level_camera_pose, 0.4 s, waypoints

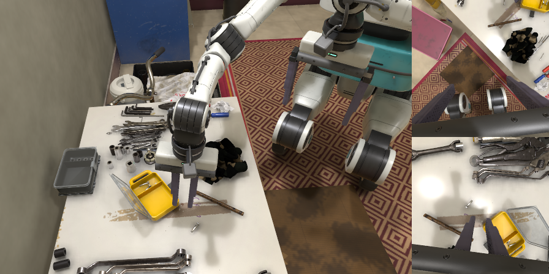R -60 640 400, -11 99 -10, -99 -10 10, 26. L 251 457 529, 0 100 0, -86 0 52, 128. Camera 707, 0 72 69, 100 1 0
R485660350489599490401490510026 L563614382500600500414500552128

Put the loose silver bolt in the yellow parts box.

R492662343490599488411497546027
